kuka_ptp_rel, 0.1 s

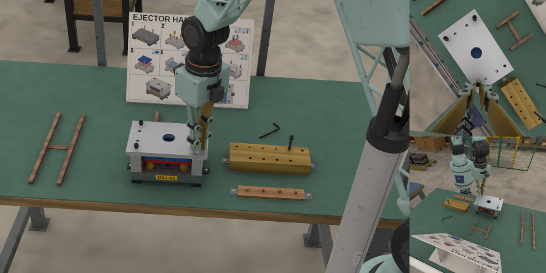R joints -34 32 118 0 30 -4, 568 369 149, 0 0 -100, 62 -79 0, 10. Torso joints 163. Base. Camera -533 551 1069, 77 -14 -63, -14 -99 5

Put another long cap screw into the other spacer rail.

GRIP(21.7)
